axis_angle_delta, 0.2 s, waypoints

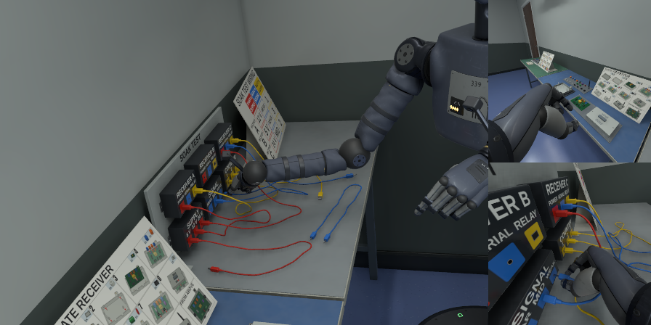R 556 -592 63, 45 -50 -74, -74 -67 0, 1, tips 17 35 125, 16 57 126, 6 45 63, -10 43 56, -22 42 51. L 534 277 384, 41 -52 -75, -89 -40 -21, 11, tips 15 -28 124, 15 -65 126, 6 -43 74, -10 -40 66, -22 -39 59. Base. Camera 1181 953 953, -37 -82 -43, -87 47 -15

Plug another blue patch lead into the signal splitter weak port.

right position: 0.2 -0.2 0.0; gripper: 0.0; thumb: 0.1 1.2 -0.4; index: 0.2 -1.3 -0.5; middle: 0.0 0.0 0.0; ring: 0.0 0.0 0.0; little: 0.0 0.0 0.0
left position: 0.0 0.0 0.0; gripper: 1.1; thumb: 0.0 0.0 0.0; index: 0.0 0.0 0.0; middle: 0.0 0.0 0.0; ring: 0.0 0.0 0.0; little: 0.0 0.0 0.0
base: 0.0 0.0 0.0
